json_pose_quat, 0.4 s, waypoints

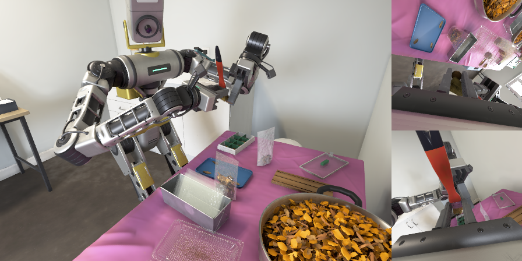R 439 -30 335, 6 100 -7, 97 -7 -25, 25. L 456 9 296, -4 -61 -79, 43 -73 53, 23. Base. Camera 845 -591 520, -62 66 -42, 74 67 -4
{"right": {"position": [0.439, -0.030, 0.335], "rotation": [0.527, -0.590, -0.431, -0.433], "gripper": 0.025}, "left": {"position": [0.456, 0.009, 0.296], "rotation": [0.308, 0.925, 0.204, -0.090], "gripper": 0.023}, "base": [0.000, 0.000, 0.000]}

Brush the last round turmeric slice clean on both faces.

{"right": {"position": [0.438, -0.031, 0.335], "rotation": [0.527, -0.590, -0.431, -0.434], "gripper": 0.015}, "left": {"gripper": 0.021}}
